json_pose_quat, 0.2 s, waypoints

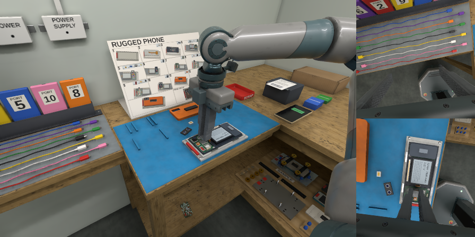R 458 -308 43, 0 0 -100, -100 -6 0, 15. L 554 248 227, 0 0 -100, 0 -100 0, 128. Base. Head -28 34. Camera 132 -42 384, 73 -39 -56, -47 -88 0
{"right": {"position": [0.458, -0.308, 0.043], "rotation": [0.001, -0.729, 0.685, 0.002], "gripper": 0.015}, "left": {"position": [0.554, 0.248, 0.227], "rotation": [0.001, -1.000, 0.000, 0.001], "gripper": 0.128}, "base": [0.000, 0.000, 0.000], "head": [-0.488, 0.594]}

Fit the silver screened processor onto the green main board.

{"right": {"position": [0.458, -0.308, 0.036], "gripper": 0.010}, "left": {"rotation": [0.001, -1.000, -0.001, 0.001]}}
